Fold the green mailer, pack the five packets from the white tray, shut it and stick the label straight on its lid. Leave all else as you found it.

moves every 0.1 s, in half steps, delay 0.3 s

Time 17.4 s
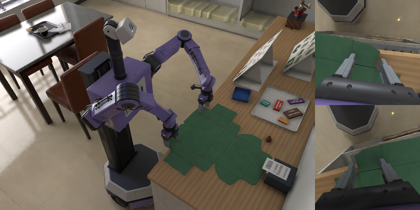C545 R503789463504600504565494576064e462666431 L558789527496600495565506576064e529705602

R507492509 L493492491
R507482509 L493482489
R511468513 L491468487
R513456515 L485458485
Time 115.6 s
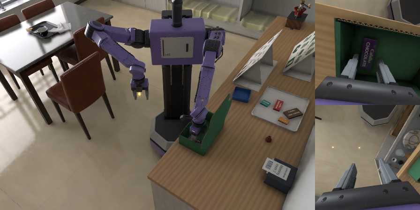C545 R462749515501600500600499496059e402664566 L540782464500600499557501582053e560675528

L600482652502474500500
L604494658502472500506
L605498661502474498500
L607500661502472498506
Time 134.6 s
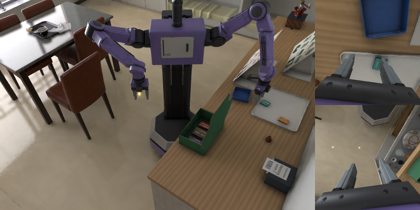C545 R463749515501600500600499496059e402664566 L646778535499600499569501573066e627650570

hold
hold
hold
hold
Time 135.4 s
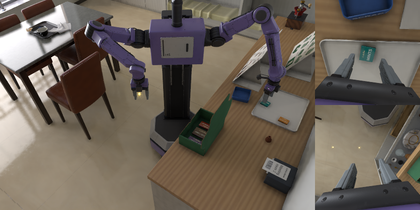C545 R462749515500600500600499496059e402664566 L659781538500600500570500571066e632654571

L500546500
L500526500500500500460
L500508500500500500460
L500504500500500500490
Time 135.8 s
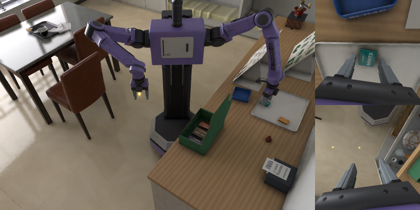C545 R462749515500600500600500496059e402664566 L659789538500600500571500570059e635659568

L500504500500500500490
L500498500500500500490
L498476500
L490448499
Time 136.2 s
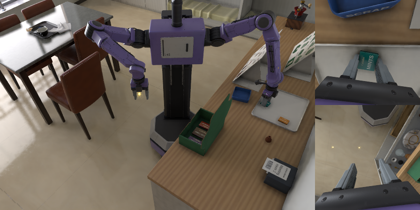C545 R462749515501600500600499496059e402664566 L659792538500600500571500570044e636662567

L462424494
L427414489500498500500
L383426483500496500500
L350442476500494500500
L326458474502492502500
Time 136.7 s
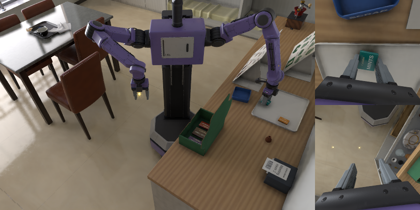C545 R463749515500600500600500496059e402664566 L658786537500600500571500570044e633657568

L314466472502492502500
L308470474502492502500
L306470474500492502500
L306470474e377466480
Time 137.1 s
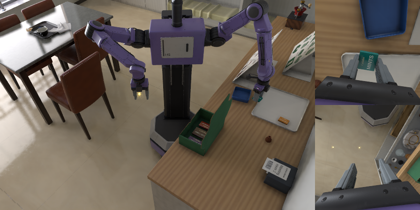C545 R462749515500600500600500496059e402664566 L639776534501600499570500572044e619645565

L308470472500494502500e378472491
L311472460500492502500e382480493
L318476445500492502500
L335482412500492502500
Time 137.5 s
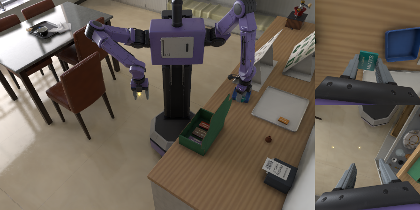C545 R462749515500600500600500496059e402664566 L610771529501600500566500575044e599639559

L352490384500492504500
L369496357500492504500
L378498344500492504500
L383500336500492504500
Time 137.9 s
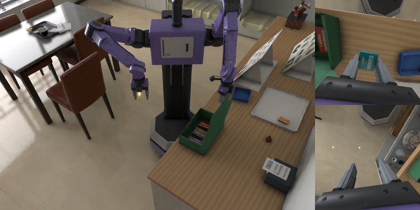C545 R462749515500600500600500496059e402664566 L583767522502600500563499577044e581636558

L387506339
L397532354498494502500
L415566378
L442594416498496502500
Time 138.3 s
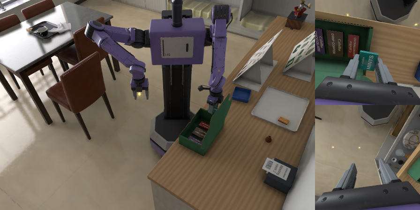C545 R462749515500600500600500496059e402664566 L565767500501600501560499580044e570644549

L466608451
L486600479
L495582491
L498554498
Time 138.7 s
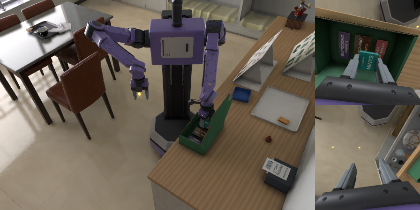C545 R462749515501600500600499496059e402664566 L551774481501600501558499581044e562658537

hold
hold
hold
hold
